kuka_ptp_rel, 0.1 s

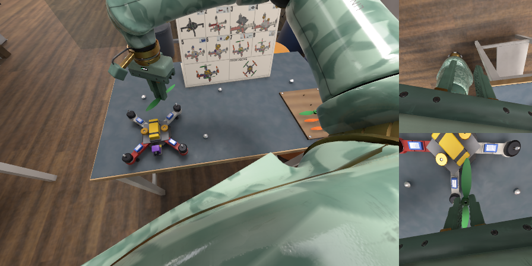R joints 118 22 -107 97 135 -95 -33, 489 -74 126, -1 0 -100, 74 67 -1, 14. L joints 83 87 -65 124 134 -120 -54, 375 404 122, 0 0 -100, 75 -67 0, 33. Torso joints 277. Base. Head -29 60. Camera 150 -31 435, 44 -24 -87, -48 -88 0

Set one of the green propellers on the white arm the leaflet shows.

R: PTP_REL {A1 -0.76, A2 -4.05, A3 0.61, A4 -4.64, A5 0.45, A6 -0.77, A7 -0.73}
R: GRIP(6.8)
